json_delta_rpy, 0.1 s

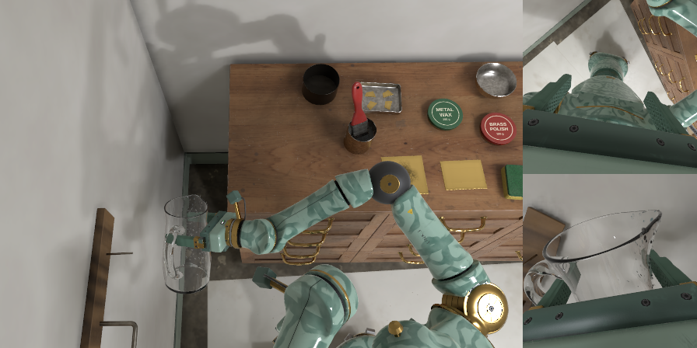R 698 68 192, 80 54 -26, 26 -70 -67, 102. L 347 50 467, 0 0 -100, 0 -100 0, 110. Camera 344 159 1302, 26 -27 -93, -71 -70 0

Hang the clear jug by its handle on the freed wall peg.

{"right": {"position": {"x": 0.1, "y": 2.1, "z": 0.5}, "rotation": {"roll": -0.5, "pitch": 0.5, "yaw": -0.1}, "grip": 0.83}}
